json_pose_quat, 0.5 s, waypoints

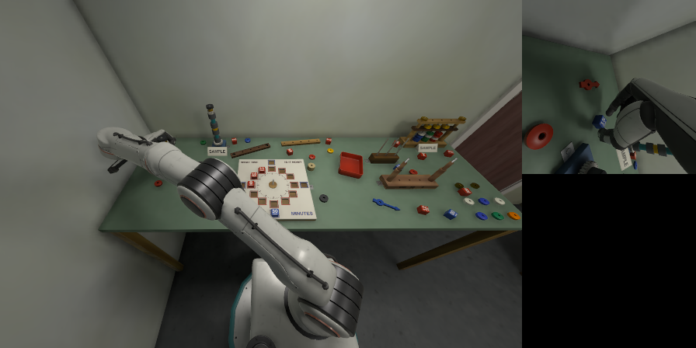R 606 565 821, 22 -45 -86, 89 45 -1, 19, tips 21 38 177, 22 95 178, 9 62 105, -14 57 94, -30 55 84. Base. Head 0 50. Camera 18 159 1409, 64 0 -77, 0 -100 0
{"arm": {"position": [0.606, 0.565, 0.821], "rotation": [0.221, 0.505, 0.823, -0.140], "gripper": 0.019, "thumb": [0.021, 0.038, 0.177], "index": [0.022, 0.095, 0.178], "middle": [0.009, 0.062, 0.105], "ring": [-0.014, 0.057, 0.094], "little": [-0.030, 0.055, 0.084]}, "base": [0.000, 0.000, 0.000], "head": [-0.001, 0.873]}

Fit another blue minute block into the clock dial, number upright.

{"arm": {"position": [0.606, 0.565, 0.809], "rotation": [0.221, 0.505, 0.823, -0.139], "thumb": [0.021, 0.038, 0.176], "ring": [-0.014, 0.057, 0.093]}, "head": [0.002, 0.874]}
